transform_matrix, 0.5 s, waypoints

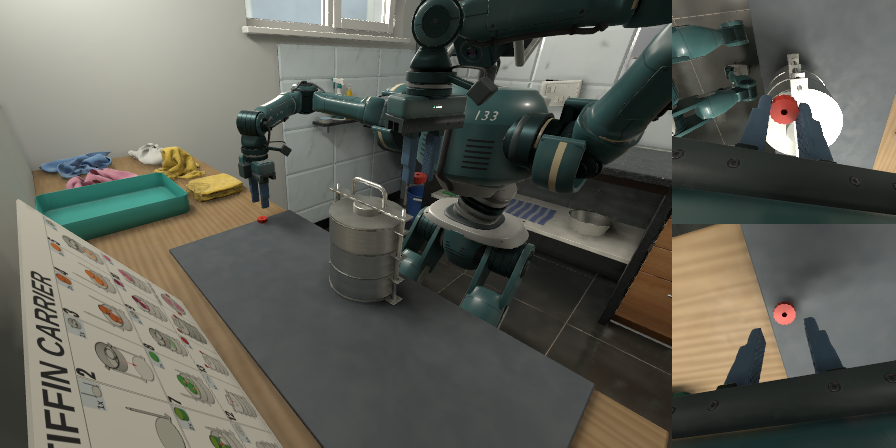R 434 -375 76, 0 0 -100, -1 100 0, 42. L 385 88 266, -1 0 -100, 95 -32 -1, 27. Base. Camera 815 368 433, -59 -66 -47, -75 66 1
right matrix: -1.000 -0.008 0.003 0.434 -0.008 1.000 -0.004 -0.375 -0.002 -0.004 -1.000 0.076; gripper: 0.042
left matrix: 0.318 0.948 -0.007 0.385 0.948 -0.318 0.004 0.088 0.001 -0.008 -1.000 0.266; gripper: 0.027
base: 0.000 0.000 0.000

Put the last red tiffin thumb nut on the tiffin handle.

right matrix: -1.000 -0.008 0.002 0.434 -0.008 1.000 -0.003 -0.375 -0.002 -0.003 -1.000 0.076
left matrix: -0.448 0.894 -0.005 0.407 0.894 0.448 0.005 0.086 0.006 -0.002 -1.000 0.259; gripper: 0.017
